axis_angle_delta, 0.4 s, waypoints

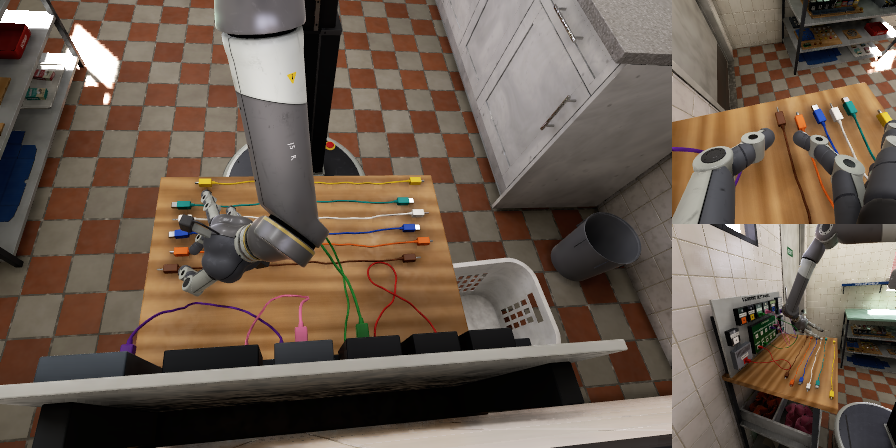R 554 -267 871, -23 -64 -73, -94 35 -1, 24, tips 0 -25 176, 30 125 157, 0 22 178, -30 125 157. Camera 862 -120 1565, -45 17 -88, 16 98 11

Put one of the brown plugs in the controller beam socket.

position: -0.5 -3.9 -3.5; rotation: -0.28 -0.12 0.95 2.1; thumb: 0.0 0.0 0.0; index: 0.0 0.0 0.0; middle: 0.0 0.0 0.0; ring: 0.0 0.0 0.1
